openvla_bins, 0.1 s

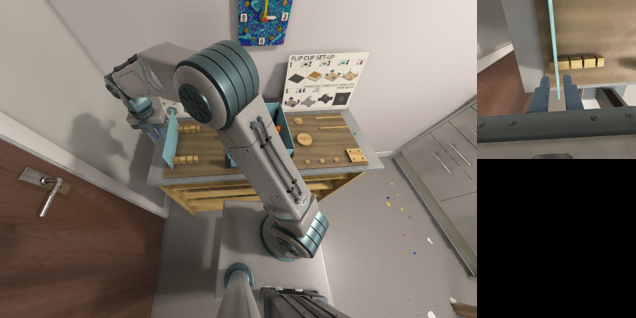R -305 -86 620, 0 52 86, 100 -6 4, 19. Base. Camera 659, 0 -51 -86

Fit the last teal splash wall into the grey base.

128 124 133 128 128 128 45 128 128 128
